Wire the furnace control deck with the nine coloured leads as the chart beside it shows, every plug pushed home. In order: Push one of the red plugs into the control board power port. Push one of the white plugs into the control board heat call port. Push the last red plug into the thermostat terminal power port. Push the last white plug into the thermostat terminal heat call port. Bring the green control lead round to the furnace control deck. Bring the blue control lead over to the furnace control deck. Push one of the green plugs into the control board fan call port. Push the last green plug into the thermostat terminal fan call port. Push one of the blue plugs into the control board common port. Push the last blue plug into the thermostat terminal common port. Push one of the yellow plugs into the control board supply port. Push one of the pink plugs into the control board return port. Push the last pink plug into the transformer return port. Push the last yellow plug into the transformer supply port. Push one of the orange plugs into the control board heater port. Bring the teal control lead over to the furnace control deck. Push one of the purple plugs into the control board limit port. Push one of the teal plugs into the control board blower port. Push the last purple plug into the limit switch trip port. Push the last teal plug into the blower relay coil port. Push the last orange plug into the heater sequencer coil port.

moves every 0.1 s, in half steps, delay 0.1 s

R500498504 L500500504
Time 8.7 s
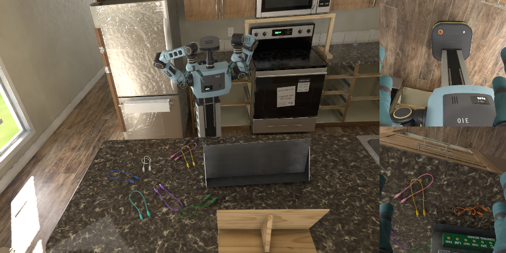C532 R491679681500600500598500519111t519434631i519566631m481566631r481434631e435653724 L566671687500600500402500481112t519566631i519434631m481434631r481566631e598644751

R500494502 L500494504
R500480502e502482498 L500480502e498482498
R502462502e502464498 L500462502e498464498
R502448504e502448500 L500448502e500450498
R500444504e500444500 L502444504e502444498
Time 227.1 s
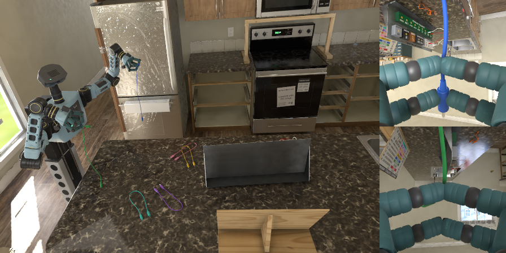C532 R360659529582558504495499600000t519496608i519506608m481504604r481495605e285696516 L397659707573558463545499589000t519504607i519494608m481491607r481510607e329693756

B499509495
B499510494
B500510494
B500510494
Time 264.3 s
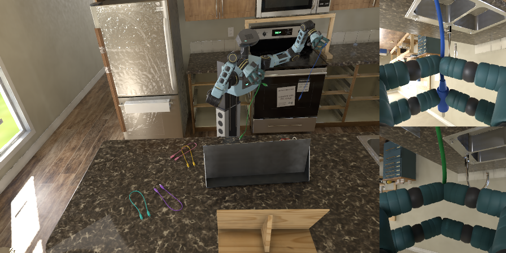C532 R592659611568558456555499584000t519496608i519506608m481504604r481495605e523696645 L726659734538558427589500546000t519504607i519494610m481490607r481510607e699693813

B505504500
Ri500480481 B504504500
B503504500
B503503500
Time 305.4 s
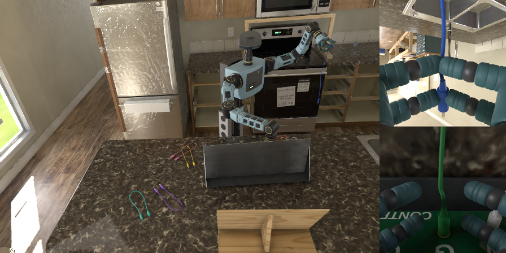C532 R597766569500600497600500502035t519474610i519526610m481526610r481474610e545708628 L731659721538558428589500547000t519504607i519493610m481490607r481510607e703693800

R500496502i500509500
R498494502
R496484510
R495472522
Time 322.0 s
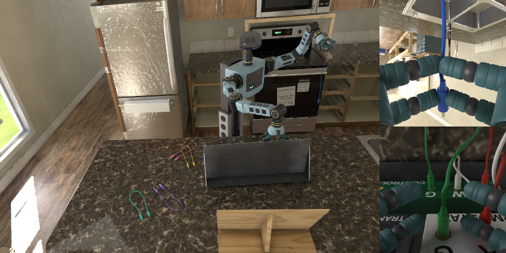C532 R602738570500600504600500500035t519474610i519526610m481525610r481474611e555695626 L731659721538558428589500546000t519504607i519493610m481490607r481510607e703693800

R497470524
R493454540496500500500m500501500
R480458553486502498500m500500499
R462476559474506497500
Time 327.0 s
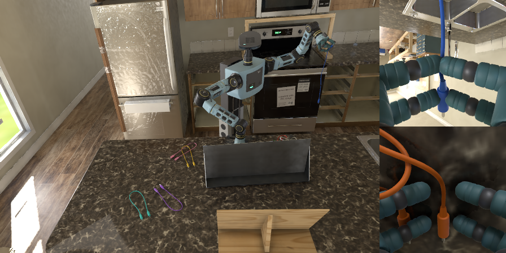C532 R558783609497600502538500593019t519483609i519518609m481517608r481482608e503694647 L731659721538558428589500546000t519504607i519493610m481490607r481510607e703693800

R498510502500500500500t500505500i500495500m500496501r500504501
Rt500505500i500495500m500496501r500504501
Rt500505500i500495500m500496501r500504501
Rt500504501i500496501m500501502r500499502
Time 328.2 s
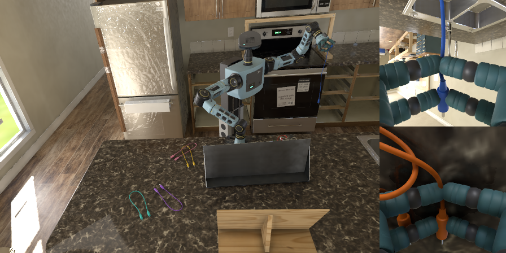C532 R559783609497600501538500593000t519495607i519506607m481509606r481489606e503694647 L731659721538558428589500547000t519504607i519494610m481490607r481510607e703693800

Rt500511490i500483483r500518485
R498506502i500483484m500482485
hold
hold
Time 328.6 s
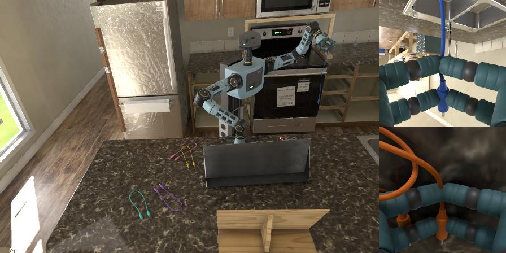C532 R559783609497600501538500593000t519496607i519506607m481509606r481489606e503694647 L731659721538558428589500546000t519504607i519493610m481490607r481510607e703693800

hold
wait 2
R498498502
R498486502
R498462502500500500500
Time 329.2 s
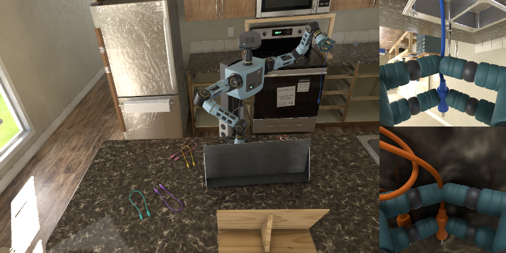C532 R559783609497600501538500593000t519496607i519506607m481509606r481489606e503694647 L731659721538558428589500547000t519504607i519493610m481490607r481510607e703693800

R500432500
R504400500498502494500t500510492i500484486m500484486r500516487
R508376502496504490500m500489492r500510492
R514360500494506484500t500511492r500511492e473452541
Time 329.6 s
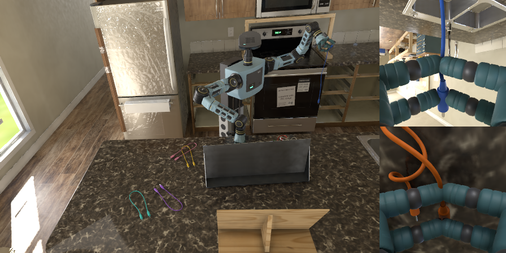C532 R559772609499600501538500592000t519495607i519506607m481504604r481494604e502690649 L731659721538558428589500547000t519504607i519493610m481490607r481510607e703693800

R518352497491506480500t500511491i500483485m500488491
R524352495491508476500m500488489r500512490
R528352495489508472500t500512490i500482484m500487489r500513489
R536356493487506470500i500482483m500487488r500514488
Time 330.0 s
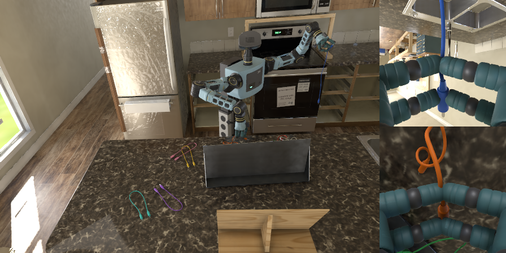C532 R563749608509599495542501591000t519496607i519506607m481504605r481494605e498682656 L731659721538558428589500547000t519504607i519494610m481490607r481510607e703693800

R542358493485506468500
R548360491485506466500
R550360488483506465500
R554360486483506463500i500481483e500518492
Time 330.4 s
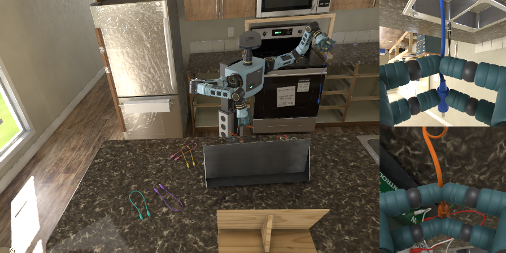C532 R570727606525596486545501589000t519496607i519506607m481504605r481494605e495680660 L731659721538558428589500547000t519504607i519494610m481490607r481510607e703693800

R554360486483506463500
R554360486483506463500
R554360486481504463500t500513489
R556360488481504465500
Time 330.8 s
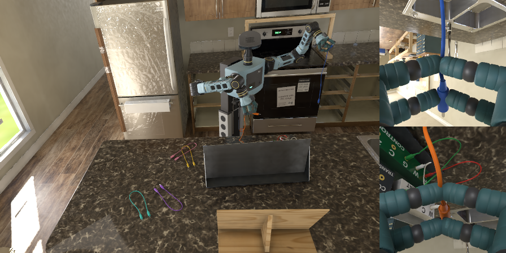C532 R579705603543587476549500587000t519495607i519505608m481504605r481494605e496683658 L731659721538558428589500547000t519504607i519494610m481490607r481510607e703693800

R556360488479506465500i500481482
R556360486479506463500
R554362484479506463500
R552368484481506465500
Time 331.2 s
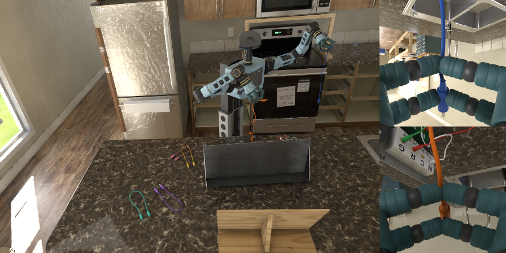C532 R588682601557575466551501586000t519496608i519505608m481504605r481494605e503690647 L731659721538558428588499547000t519504607i519493610m481490607r481510607e703693800

R548378487483506469500
R540400493485506474500
R530424497487504482500
R516452501492502488500
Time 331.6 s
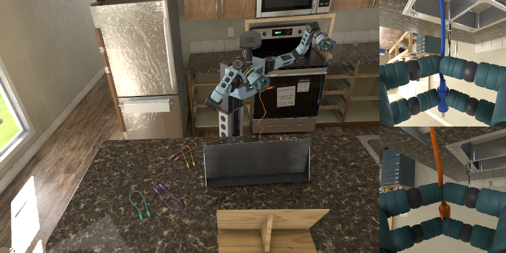C532 R596664598567562458553500585000t519496608i519505608m481504605r481494605e520696634 L731659721538558428589499547000t519504607i519493610m481490607r481510607e703693800

hold
R502490500
hold
hold
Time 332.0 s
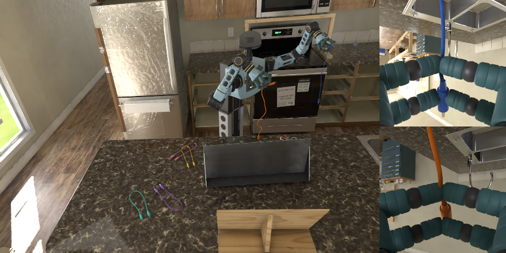C532 R597660598569558456554500584000t519496608i519505608m481504605r481494605e525695632 L731659721538558428589500547000t519504607i519493610m481490607r481510607e703693800

hold
hold
hold
hold
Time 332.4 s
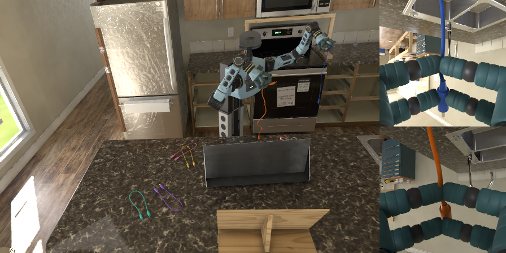C532 R598660598569558456554500584000t519496607i519505608m481504605r481494605e525695632 L731659721538558428589500546000t519504607i519493610m481490607r481510607e703693800

hold
hold
hold
hold
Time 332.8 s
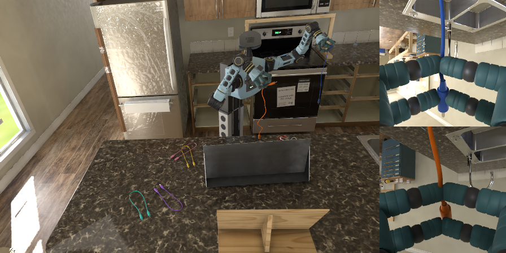C532 R598660598569558456554500584000t519496607i519505608m481504605r481494605e525695632 L731659721538558428589500546000t519504607i519494610m481490607r481510607e703693800

hold
hold
hold
hold
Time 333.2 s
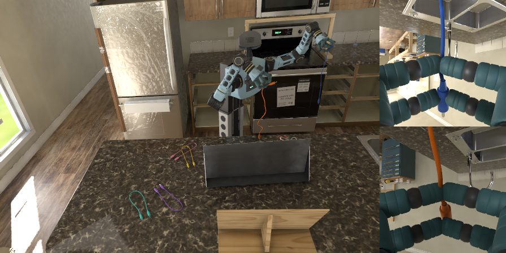C532 R598660598569558456554500584000t519496607i519505608m481504605r481494605e525695632 L731659721538558428589500546000t519504607i519494610m481490607r481510607e703693800

hold
hold
hold
hold
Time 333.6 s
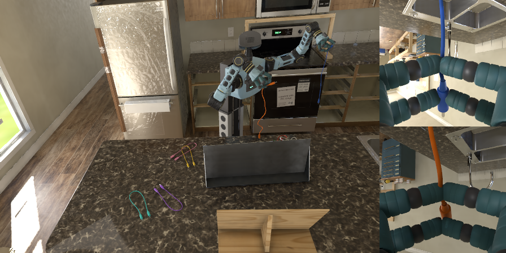C532 R598660598569558456554500584000t519496607i519505608m481504605r481494605e525695632 L731659721538558428589500547000t519504607i519493610m481490607r481510607e703693800

hold
hold
hold
hold
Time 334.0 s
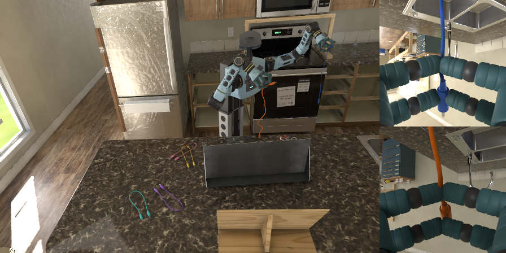C532 R598660598569558456554500584000t519496607i519505608m481504605r481494605e525695632 L731659721538558428589500547000t519504607i519493610m481490607r481510607e703693800

hold
hold
hold
hold
hold
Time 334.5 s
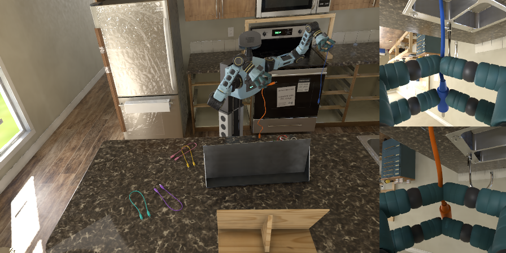C532 R598660598569558456554500584000t519496607i519505608m481504605r481494605e525695632 L731659721538558428589500546000t519504607i519493610m481490607r481510607e703693800

L488498496
L476498487
L453498471
L435498456
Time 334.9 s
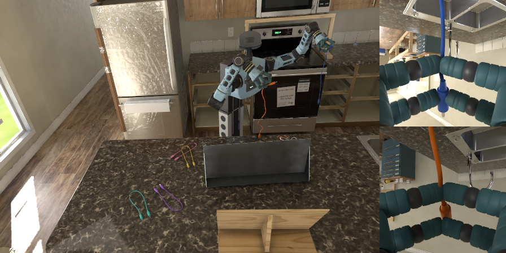C532 R598660598569558456554500584000t519496607i519505608m481504605r481494605e525695632 L729659720538558428588500547000t519504607i519494610m481490607r481510607e703693799

L416498445
L404496437
L404496437498502500500
L410496441
